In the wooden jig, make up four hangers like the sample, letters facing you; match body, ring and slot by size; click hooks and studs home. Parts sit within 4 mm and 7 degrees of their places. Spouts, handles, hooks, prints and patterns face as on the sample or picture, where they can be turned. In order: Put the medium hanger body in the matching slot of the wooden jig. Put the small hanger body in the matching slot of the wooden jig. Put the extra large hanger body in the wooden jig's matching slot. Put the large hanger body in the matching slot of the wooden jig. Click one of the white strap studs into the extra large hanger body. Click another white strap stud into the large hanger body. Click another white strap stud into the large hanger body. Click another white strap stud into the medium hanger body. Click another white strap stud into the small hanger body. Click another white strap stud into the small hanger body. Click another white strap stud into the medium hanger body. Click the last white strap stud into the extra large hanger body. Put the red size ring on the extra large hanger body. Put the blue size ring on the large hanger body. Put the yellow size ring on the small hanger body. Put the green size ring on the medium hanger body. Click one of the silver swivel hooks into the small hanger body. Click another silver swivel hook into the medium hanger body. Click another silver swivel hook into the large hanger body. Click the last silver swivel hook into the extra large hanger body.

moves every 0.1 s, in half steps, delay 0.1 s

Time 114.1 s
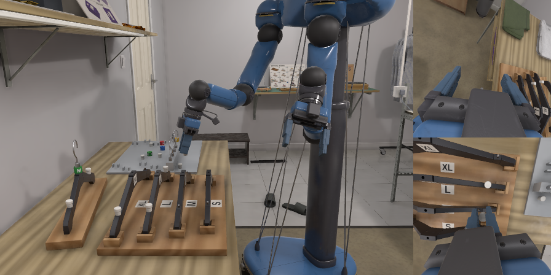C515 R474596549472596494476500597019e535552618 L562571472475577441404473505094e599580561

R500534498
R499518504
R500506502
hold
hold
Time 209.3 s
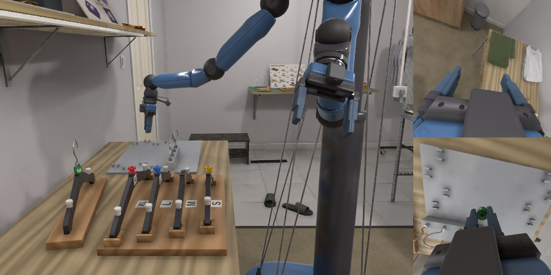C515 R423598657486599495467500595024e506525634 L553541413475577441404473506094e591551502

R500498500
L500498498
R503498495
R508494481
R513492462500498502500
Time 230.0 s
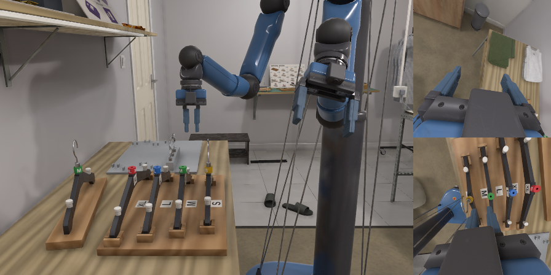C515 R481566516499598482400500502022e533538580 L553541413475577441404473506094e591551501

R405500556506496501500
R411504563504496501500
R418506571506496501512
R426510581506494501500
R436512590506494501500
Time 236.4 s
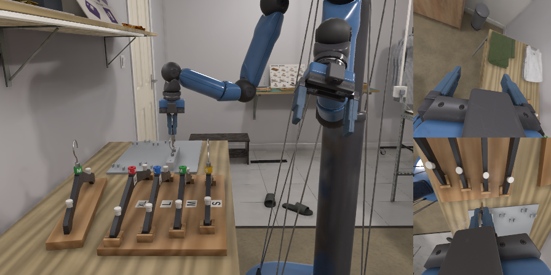C515 R463580568497600499400497494007e535545601 L553541413475577441404473506094e591551501

R520472404495504503500
R521472402496504501500
R521474402498506500500
R521476402498506500500
R521480402499504498500
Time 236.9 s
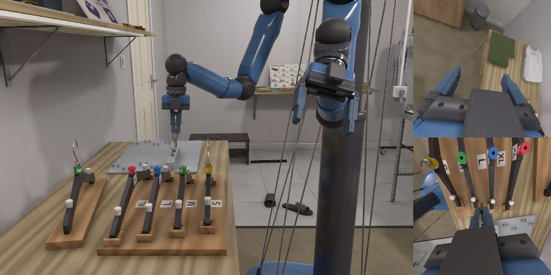C515 R470572538495600497400495500007e532540586 L553541413475577441404473506094e591551501

R523486403501504496500
R521496408501504496500
R519506418503504497500
R516520440503502497500
R511532462503502497500
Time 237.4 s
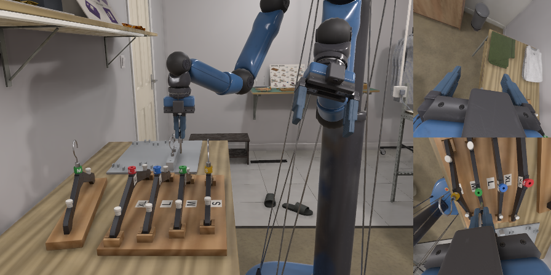C515 R475572516499600500400499503007e529533574 L553541413475577441404473506094e591551501

R504536482
R501530496
R500516502
hold
hold
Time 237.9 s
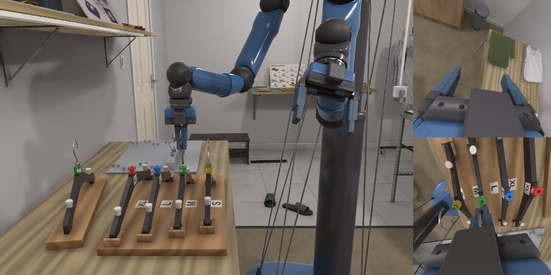C515 R476579512500600500400500504007e529531571 L553541413475577441404473506094e591551501

hold
R500500500
R500504500
R500508500
R500510500
R500510500
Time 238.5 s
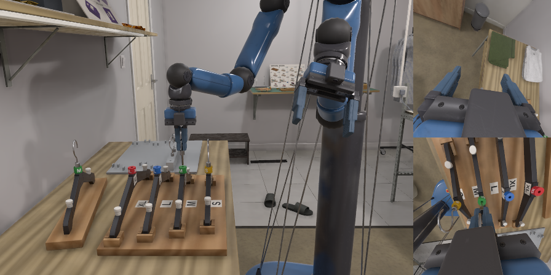C515 R476580512500600500400500504007e529531571 L553541413475577441404473506094e591551501

R500508500
R502508500
R502510500
R500510500
R500510502
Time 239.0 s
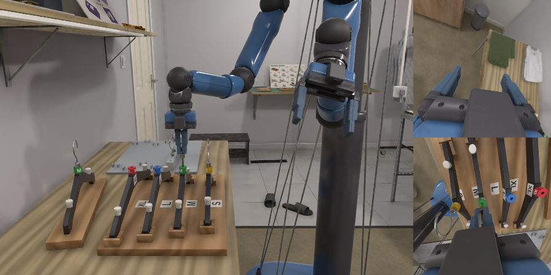C515 R476583512500600500400500504007e529532571 L553541413475577441404473506094e591551501

R500508502
R500510502
R500510500
R502510500
R502508500
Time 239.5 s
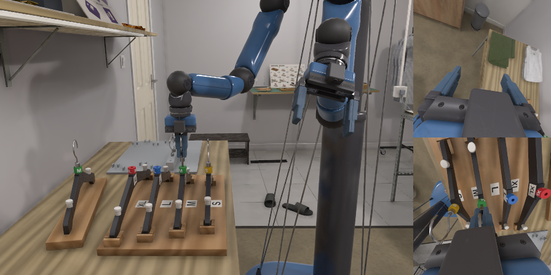C515 R476586512500600500400500504007e529532572 L553541413475577441404473506094e591551501

R500508500
R500510500
R500510500
R500508500
R500504500
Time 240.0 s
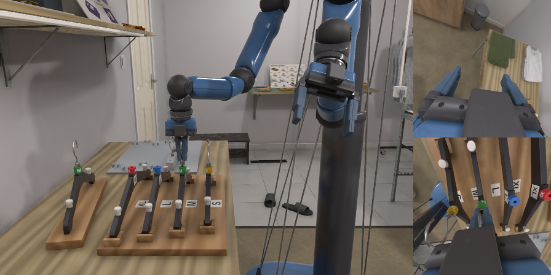C515 R476589512500600500400500504007e529532572 L553541413475577441404473506094e591551501

hold
hold
R500506502
R500512502
R500514500
R502520500
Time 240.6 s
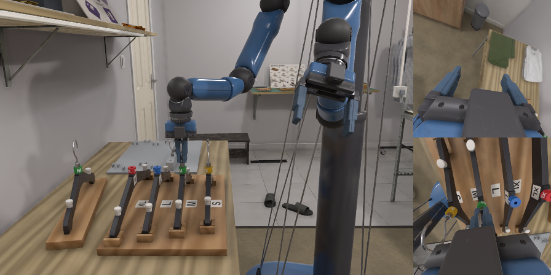C515 R475590512499600500400499504007e529532572 L553541413475577441404473506094e591551501

R501526502
R501532502
R501528502
hold
hold
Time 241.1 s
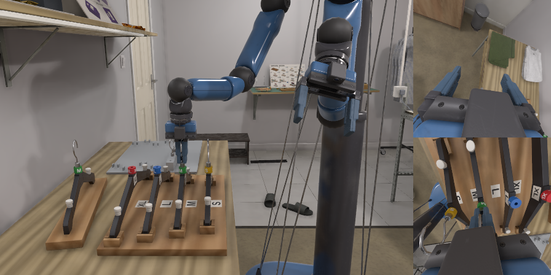C515 R475591512499600500400499504007e529531571 L554541414475576441404473506094e591551502

R501514502
R501502502502500499514
R500500500
hold
R502500500
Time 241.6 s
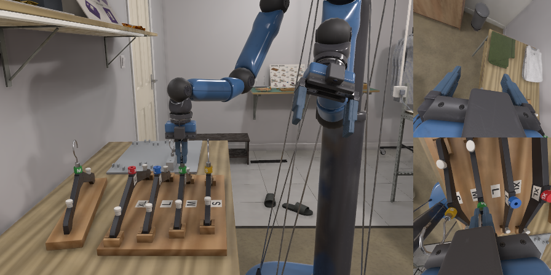C515 R475591512500600500400500504007e529532572 L553541413475577441404473506094e591551501

hold
hold
hold
hold
hold
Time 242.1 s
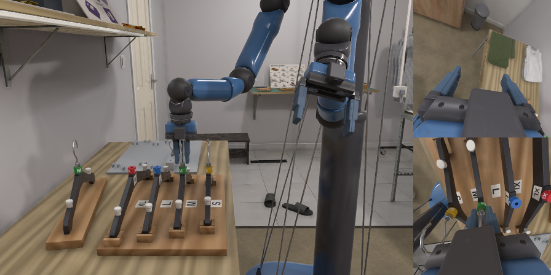C515 R476591512500600500400500504021e529532572 L553541413475577441404473506094e591551501

hold
R502480500
R502458500
R500436500
R498424501
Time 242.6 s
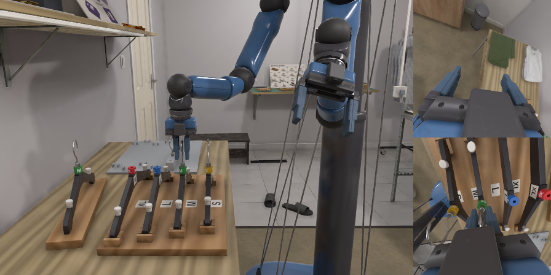C515 R476586512500600501400500504021e529532572 L553541413475577441404473506094e591551501

R493422504
R485430511500498500500
R465444529
R444462546500496498500
R428476561500494498500
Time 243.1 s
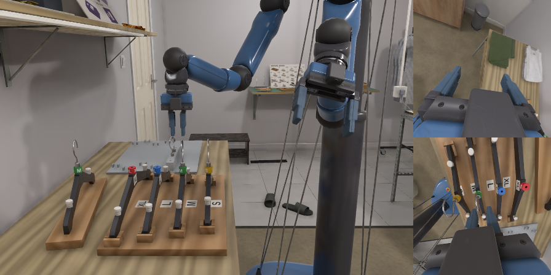C515 R470566517500600500400500503021e523529572 L553541413475577441404473506094e591551501

R422484570500494500500
R424490577500494500500
R427496582500492500500
R433500585500492500500
R438504588500492500500
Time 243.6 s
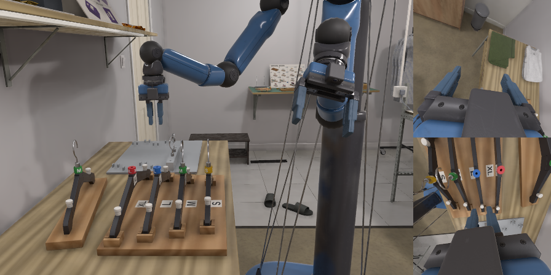C515 R449563537500600500400500496021e513526580 L553541413475577441404473506094e591551501

R443506594500492502500
R451508597500492502513
R462512602502492500500
R470514604502492500500
R479516606500492500500
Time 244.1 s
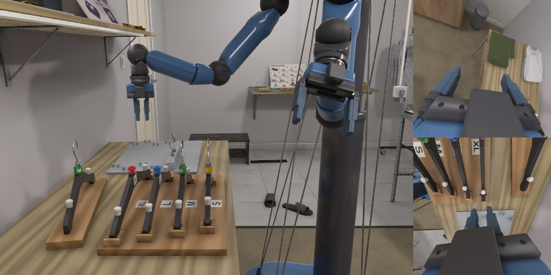C515 R436565561500600500401500489028e508526590 L553541413475577441404473506094e591551501

R489516606500492500500
R500516607500492500500
R508518607500492500500
R516518606502492500500
R525520604502494500500
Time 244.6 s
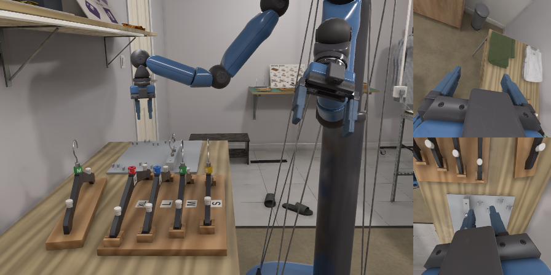C515 R434570591500600499402500481034e510531604 L553541413475577441404473506094e591551501

R534522602500494500500
R539522597500492500500
R543524596502492500500
R548528593502494500500
R553534588500494500500
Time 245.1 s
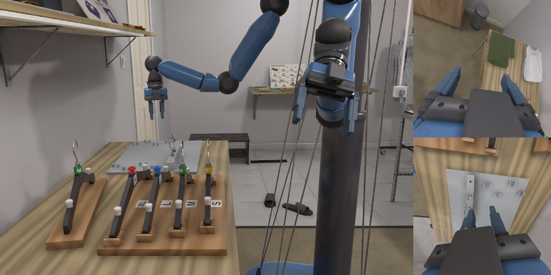C515 R443576619500600500403500474034e520539616 L553541413475577441404473506094e591551501

R553538582500494500500
R544542566
R533546545500498498500
R517542523
R504532507
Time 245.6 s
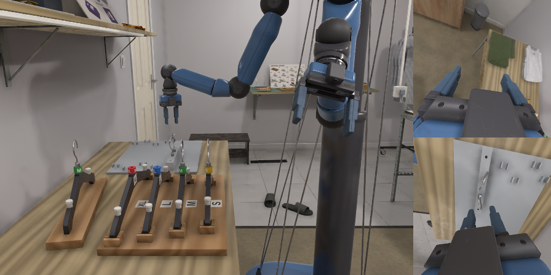C515 R456587639500600499405500470034e532544621 L553541413475577441404473506094e591551501

R500518500502500500500
hold
hold
hold
R500516500
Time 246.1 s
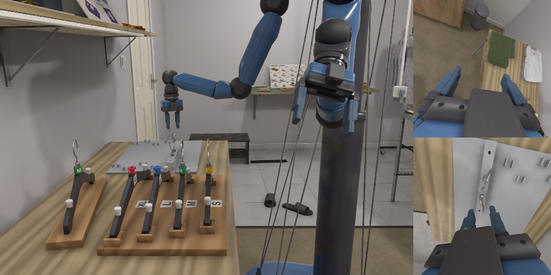C515 R456592639500600500405500470034e533545621 L553541413475577441404473506094e591551501

R500536500
R500552500
R500562500
R500564500
R500558500
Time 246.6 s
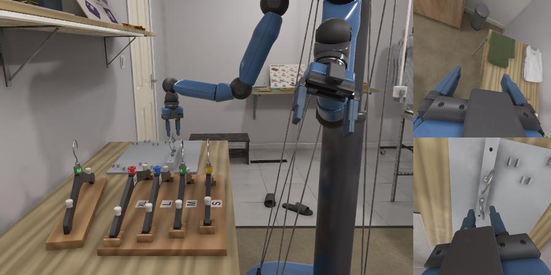C515 R456603639500600500405500470034e534545621 L553541413475577441404473506094e591551501

R500544500
R500532500
R500526500
R500522500
R502512500
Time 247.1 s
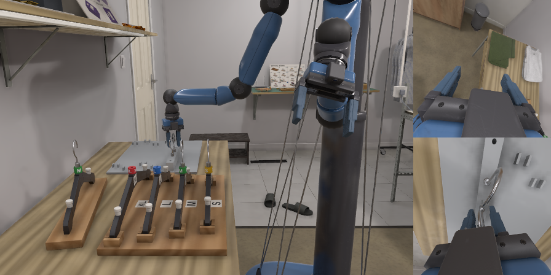C515 R456615639500600500405500470034e533545621 L553541413475577441404473506094e591551501

hold
hold
R500500500500500500465
hold
hold
hold
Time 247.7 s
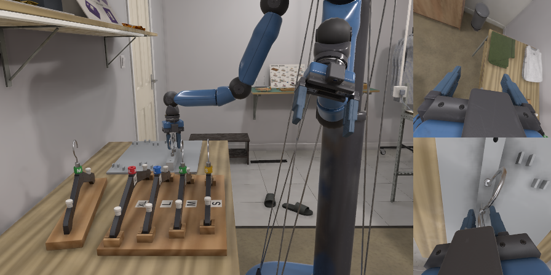C515 R456616639500600500405500470034e533545621 L553541413475577441404473506094e591551501

hold
hold
hold
hold
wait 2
R500488500
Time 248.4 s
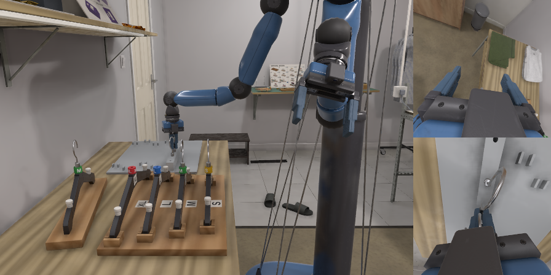C515 R456616639500600500405500470007e533545621 L553541413475577441404473506094e591551501

R500478500
R500474498
R500472500
R500472500
R502472500
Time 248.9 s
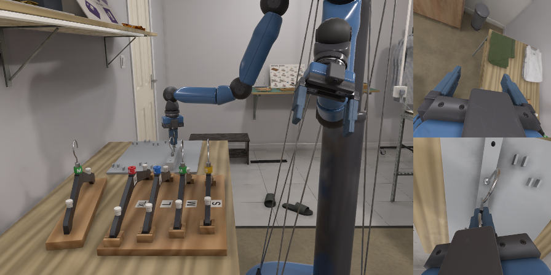C515 R456610639500600500405500470007e534545621 L553541413475577441404473506094e591551501

R500462500500500502500
R499450498
R498432491501500504500
R498418481502502509500
R498412467502504511500
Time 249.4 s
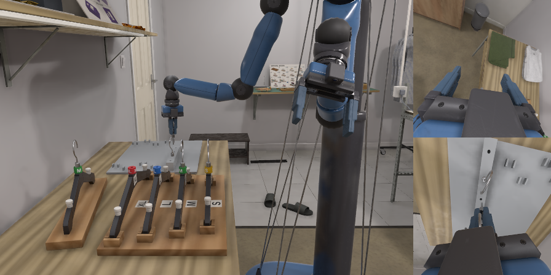C515 R456596638497600501405497470007e535545621 L553541413475577441404473506094e591551501

R497412450501504513500
R496422431500504510500
R497436417496506507500
R497454407495506505500
R497468401495508503500
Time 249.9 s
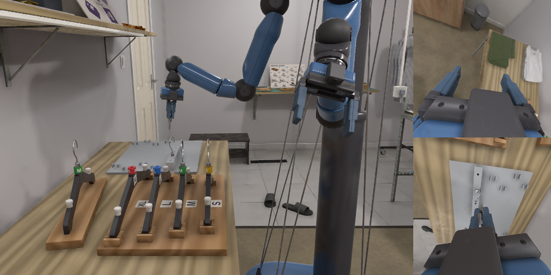C515 R455575620487599501404488475007e537546616 L553541413475577441404473506094e591551501

R497478397496508501500
R498486395494508501500
R498492393494508499500
R498494393494508499500
R500494395494508499500
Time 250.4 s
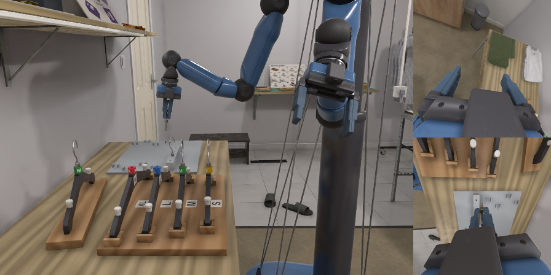C515 R455570588487599497402486484007e534545606 L553541413475577441404473506094e591551501

R500494395494508499500
R500494393496508499500
R500492395497508497500
R500492395497506495500
R500494395497508493500
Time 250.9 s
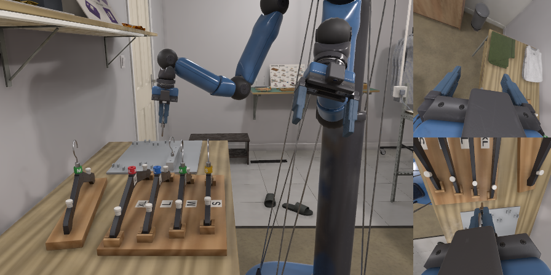C515 R455569562489599495401488491007e529542597 L553541413475577441404473506094e591551501

R500496395499508494500
R500496395499508494500
R502498396502508492500
R501502398502508492500
R500510402504508493500
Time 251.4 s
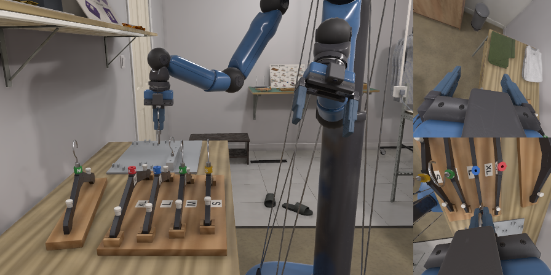C515 R455569533495600497400495499007e521532582 L553541413475577441404473506094e591551501

R501518410504506493500
R500530430503504497500
R500538455500504498500
R501538480
R499530496
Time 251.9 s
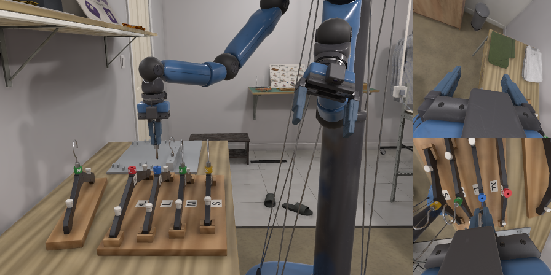C515 R455576513500600501400500504007e514519567 L553541413475577441404473506094e591551501

R500516502
hold
hold
R500500500
hold
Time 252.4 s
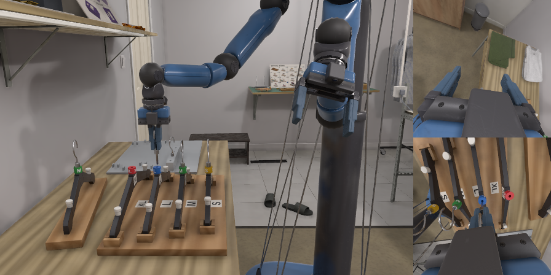C515 R455579513500600500400500504007e514519567 L553541413475577441404473506094e591551501

R500504500
R498508500
R500508500
R500508502
R500510500
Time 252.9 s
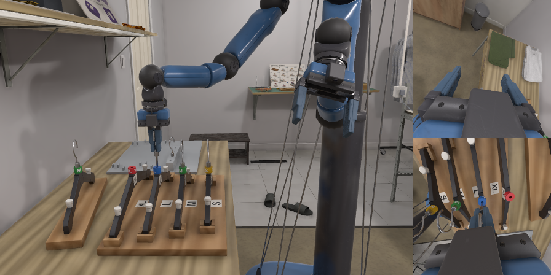C515 R455581513500600500400500504007e514518567 L553541413475577441404473506094e591551501

R500510500
R502510500
R501510502
R501510502
R500508500
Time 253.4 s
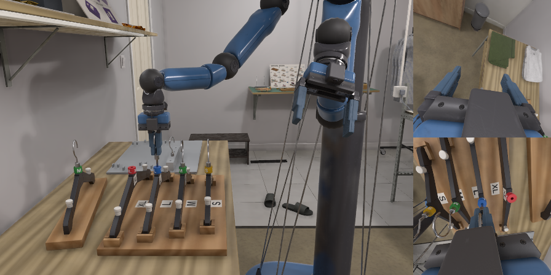C515 R455584513500600500400500504007e514518567 L553541413475577441404473506094e591551501

R500508500
R500510500
R502510500
R500508500
R501510502
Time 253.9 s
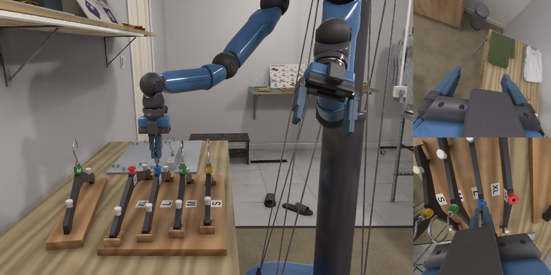C515 R455587513500600500400500504007e514518566 L553541413475577441404473506094e591551501

R500510502
R500510500
R500508500
hold
hold
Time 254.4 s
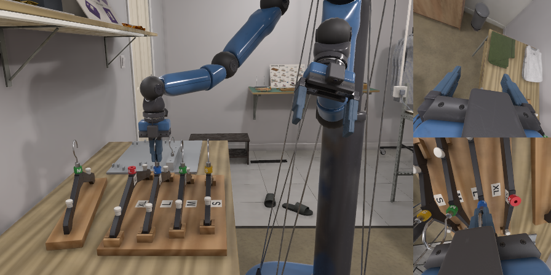C515 R455590514500600500400500504007e513517566 L553541413475577441404473506094e591551501

hold
R500506500
R500512500
R500514500
R502522500
R503526503
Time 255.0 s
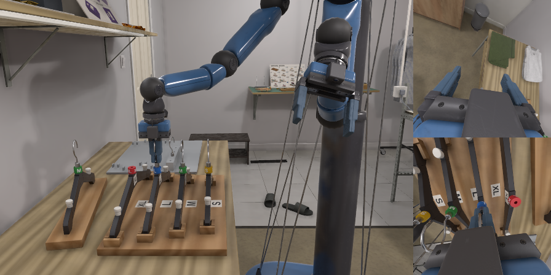C515 R455590513500600500400500504007e513516566 L553541413475577441404473506094e591551501

R503530503
R503528505
hold
hold
R501514502
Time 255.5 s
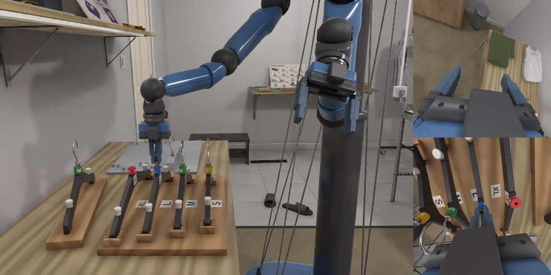C515 R455591513499600499400499504007e512515565 L554541413475576441404473506094e591551502

R501502502502500499514
R502500500
hold
hold
hold
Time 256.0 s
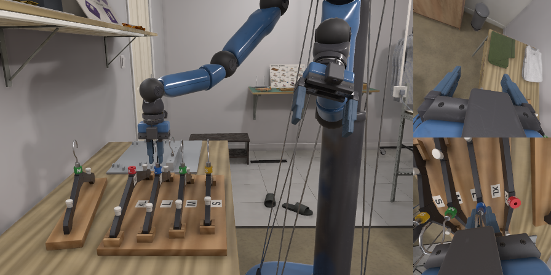C515 R454591513500600500400500504022e513516566 L553541413475577441404473506094e591551501

R500498500
hold
hold
hold
hold
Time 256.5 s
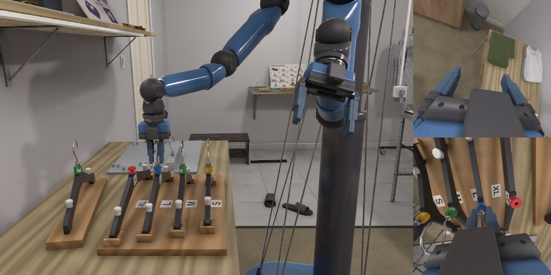C515 R455591513500600500400500504021e513516565 L553541413475577441404473506094e591551501

hold
hold
R500482500
R500462500
R502442500
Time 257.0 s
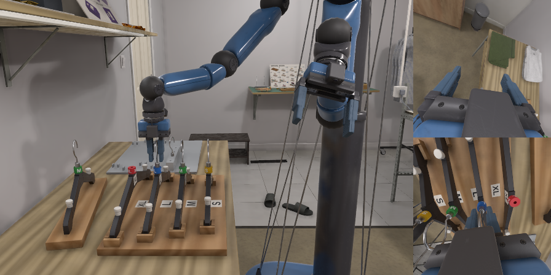C515 R455588513500600500400500504021e513516566 L553541413475577441404473506094e591551501

R500430502
R499428506
R495432513
R484448533502502499500
R473464555502506499500
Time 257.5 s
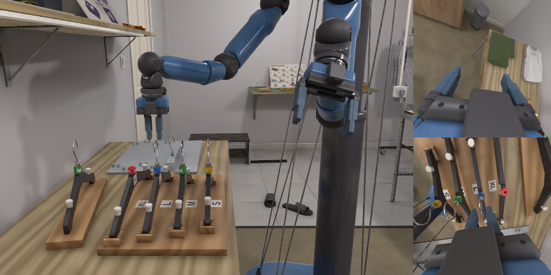C515 R454570515500600500400500504021e514518567 L553541413475577441404473506094e591551501

R466478576504506499500
R462488592504506499500
R465496599504508499500
R470502602504508501500
R476504601503508503500
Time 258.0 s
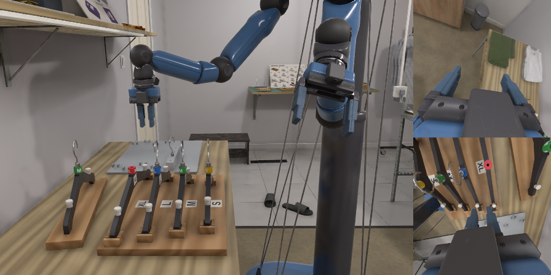C515 R444566538501600503401500511021e510522577 L553541413475577441404473506094e591551501

R481508600503508505513
R485510601505508505500
R490512604505508505500
R498514604505508503500
R504516604506508501500
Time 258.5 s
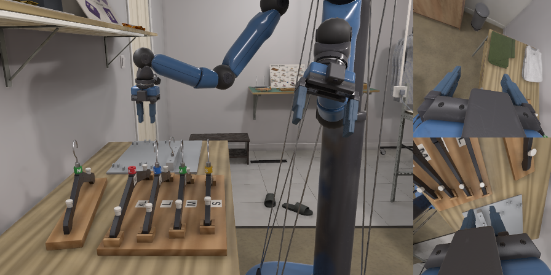C515 R440568567497600507402496518034e513530591 L553541413475577441404473506094e591551501

R509516603506508501500
R513516602506508501500
R521518602508508500500
R526522599508508500500
R531526596506508499500
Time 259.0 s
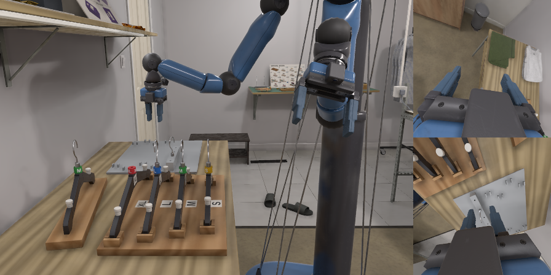C515 R445574598497599513404493526034e522539605 L553541413475577441404473506094e591551501

R535528595507508497500
R539534589508506494500
R539540579506506491500
R533546559504506491500
R523550540502504490500
